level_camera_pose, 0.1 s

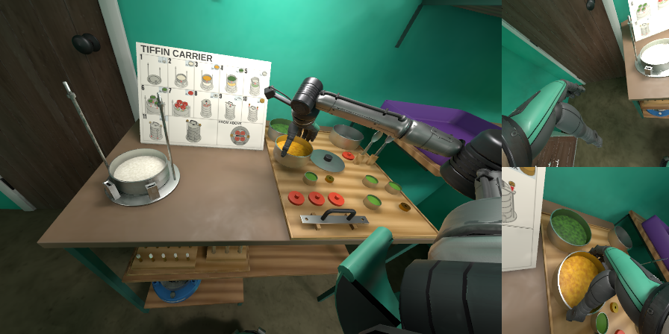R 191 325 499, -1 100 -1, 56 2 83, 96, tips 17 -21 118, 21 115 118, 4 115 120, -13 112 119, -28 108 100. L -398 144 59, 0 100 0, 56 0 -83, 96, tips 15 12 123, 21 -106 124, 4 -106 125, -13 -107 122, -28 -104 102. Base. Head -35 29. Camera 391, 10 66 75, 99 -15 0
R548581375499600499556502583096t500500500i500500500m500500500r500500500l500500500 L401536265500600500556500417096t500500500i500500500m500500500r500500500l500500500 B500500500 E500500

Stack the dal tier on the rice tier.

R541572373500600499552501585096t498516505i500489504m500491502r501495501 L401536264500600500556500417096 E501500
